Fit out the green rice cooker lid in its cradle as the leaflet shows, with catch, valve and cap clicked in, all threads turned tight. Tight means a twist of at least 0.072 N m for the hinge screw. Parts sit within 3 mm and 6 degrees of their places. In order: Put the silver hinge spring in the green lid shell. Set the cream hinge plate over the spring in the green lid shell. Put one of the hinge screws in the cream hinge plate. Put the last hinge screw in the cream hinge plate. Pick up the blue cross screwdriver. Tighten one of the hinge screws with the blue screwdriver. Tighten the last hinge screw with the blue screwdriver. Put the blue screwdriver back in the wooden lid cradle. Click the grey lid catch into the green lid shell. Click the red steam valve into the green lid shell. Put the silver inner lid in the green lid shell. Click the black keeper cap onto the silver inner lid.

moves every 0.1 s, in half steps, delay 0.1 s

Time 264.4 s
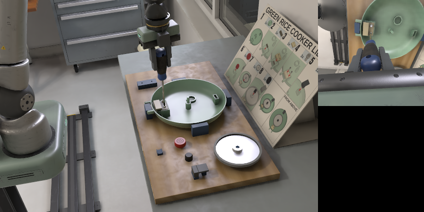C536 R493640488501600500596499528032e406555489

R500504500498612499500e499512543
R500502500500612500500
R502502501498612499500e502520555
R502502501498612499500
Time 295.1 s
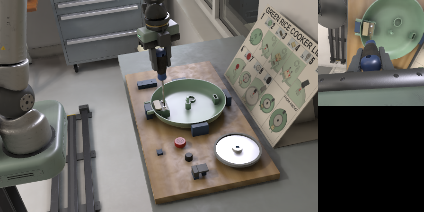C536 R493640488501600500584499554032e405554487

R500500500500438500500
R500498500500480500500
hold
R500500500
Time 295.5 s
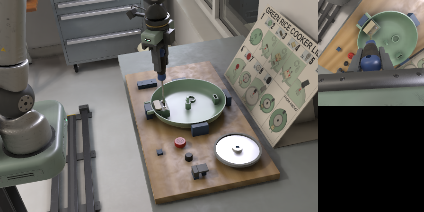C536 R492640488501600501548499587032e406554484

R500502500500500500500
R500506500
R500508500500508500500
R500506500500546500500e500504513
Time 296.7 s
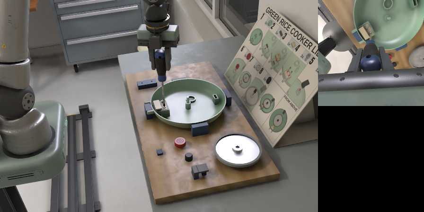C536 R492641488500600500595499467032e406557495

R500504500498610499500e502524558
R500504500498610499500
R500504500498610499500e509536569
R501504498498612499500
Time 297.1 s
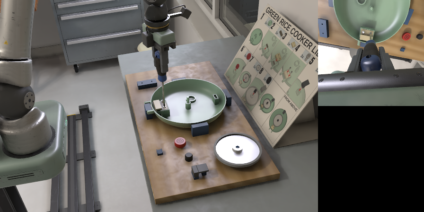C536 R492641488500600500539500408032e406561507

R501504498497610500500
R501504498497610500500e518550568
R501504498497610500500
R500504500497610500500
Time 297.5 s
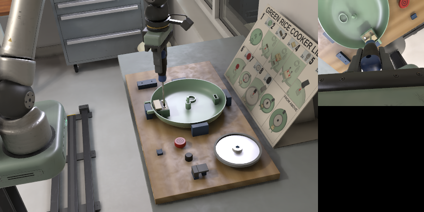C536 R492641488499600501457500410032e409570521

R501504498497610500500e521558557
R500504500497612500500
R500504500497610500500
R501502498497610500500e525560543
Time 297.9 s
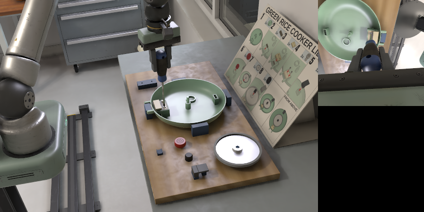C536 R492641488499600501404499473032e414582532

R501502498497604500500
R500502500497564500500
R498502499498522499500
hold
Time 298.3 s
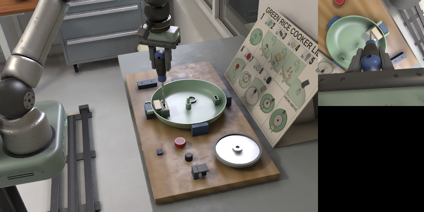C536 R492641488499600501408499539032e419591539

hold
R500504500499530502500
R500504500500558500500e516534515
R500504500500568500500
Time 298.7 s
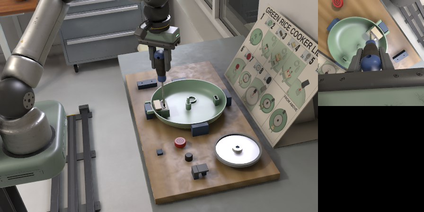C536 R492641488499600501413499549032e419593539

R500504500499564502500
R500504500499540502500
R500504500500516500500
R500504500500506500500
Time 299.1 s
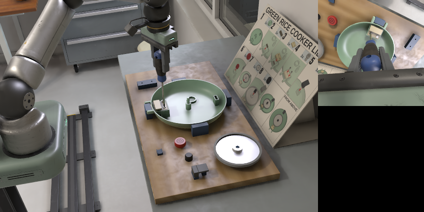C536 R492641488500600501439499579032e422598542

hold
R500504500500502500500
R500504500500492500500
R500502500500482500500
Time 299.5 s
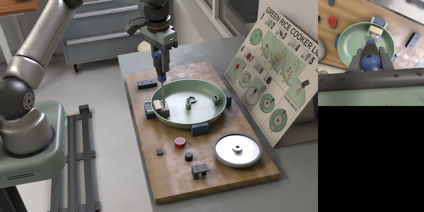C536 R492641488500600501439499580032e422599542

R500492500500482500500
R500482500500480500500e498488493
R500484500500446500500e490474487
R500494500500410500500e478456480
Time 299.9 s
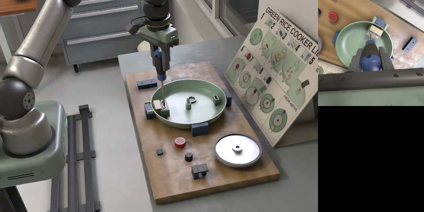C536 R492639488500600501429499571032e421596541

R499498502500396500500
R499500504500394500500
R499500504500392500500e474452469
R498498506500392500500
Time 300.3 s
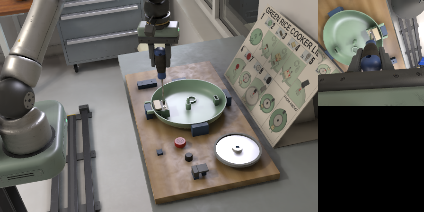C536 R492639489499600500400499503032e415585535

R499500507500392500500
R499500507500392500500e474452459
R498500509500394500500
R498500509500394500500
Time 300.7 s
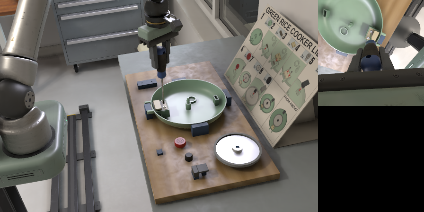C536 R492639490499600499431499428032e410574526

R497498508500392500500e480458445
R498498509500392500500e482462445
R498500509500394500500e486464440
R499500507500394500500e489466440
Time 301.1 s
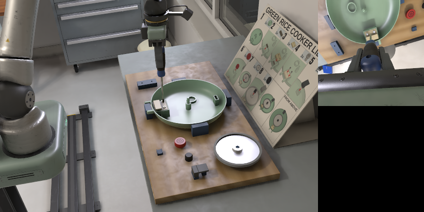C536 R492639492500600499507499400032e405565514

R499500507500392500500
R499500507500392500500e495474442
R498500506500394500500
R498500506500394500500e498484455
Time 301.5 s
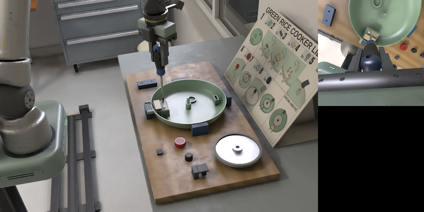C536 R491639494501600499579499438032e403558500

R499498504501392498500
R499500504500392500500
R500500503500394500500e503494477
R500500503500394500500
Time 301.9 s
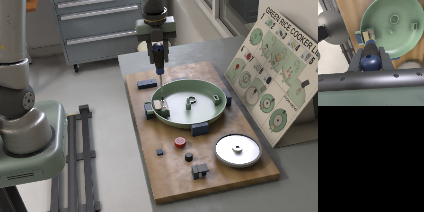C536 R491639495501600500599499517032e403555490

R499498502500392500500
R500498497500400500500
R500500500500438500500
hold
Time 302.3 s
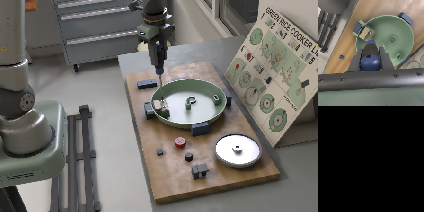C536 R491639495501600501556499583032e404554486

hold
R500500500500500500500
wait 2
R502506501
R502510501500508500500
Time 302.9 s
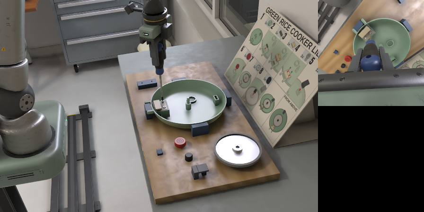C536 R491639495501600501548499588032e404554485

R500508500500548500500e499504517
R500506500500588500500e497506523
R502506501500608500500
R500506500500612500500e497506526
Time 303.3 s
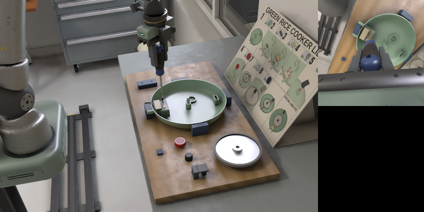C536 R491640495501600500576499566032e404554488

R500506500501612498500
R500506500500612500500e497510539
R502506501500612500500
R502506501498612499500e498520554
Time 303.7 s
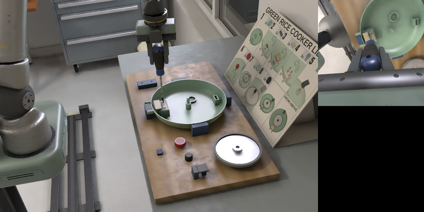C536 R491640495501600500599499486032e404556495

R500506500498612499500
R500506500500612500500e503528564
R501506498500612500500
R502506501498612499500e506538569
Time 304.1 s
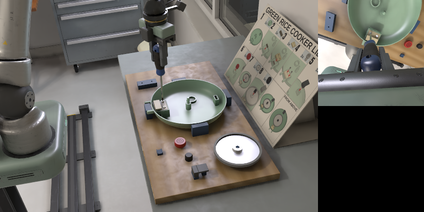C536 R491640495500600500554500416032e404561507

R500504500498614499500
R500504500498612499500e512546568
R500504500497612500500
R502504501497612500500
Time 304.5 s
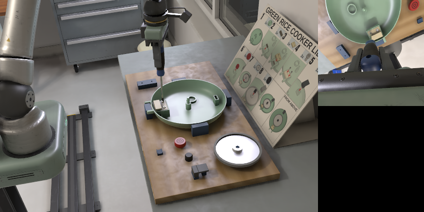C536 R491640495499600500472500404032e405569521

R501504498498612499500e519556556
R501504498498612499500
R500504500497612500500e523558549
R500504500497612500500
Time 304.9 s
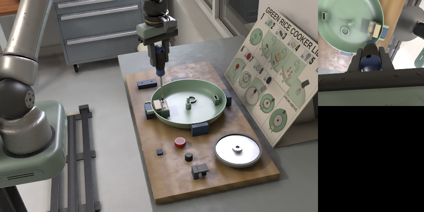C536 R491640495499600501409499459032e410580533

R500504500498612499500e524560540
R500502500500604500500
R501498498499564502500
R500492500498514499500
